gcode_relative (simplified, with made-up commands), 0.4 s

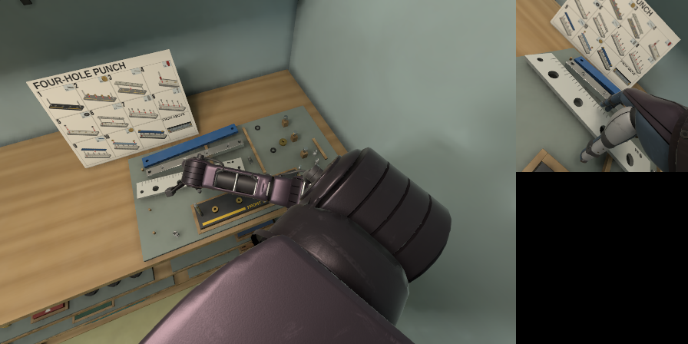R 476 -174 68, 0 3 -100, 93 -37 -1, 75, tips 12 -3 105, 20 85 106, 5 84 105, -9 34 55, -18 33 50. Base. Head -48 60. Camera 94 -52 719, 33 -37 -87, -75 -67 0

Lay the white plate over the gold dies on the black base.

G91 G1 X27.9 Y-5.0 Z-10.9 A-1.3 B0.6 C-7.7 S57.1
M100 (thumb) -0.1 7.5 0.7
M100 (index) -0.2 -3.0 0.0
M100 (middle) 0.0 -2.8 0.0
M100 (ring) 0.0 0.0 -1.3
M100 (little) 0.0 0.0 -1.4
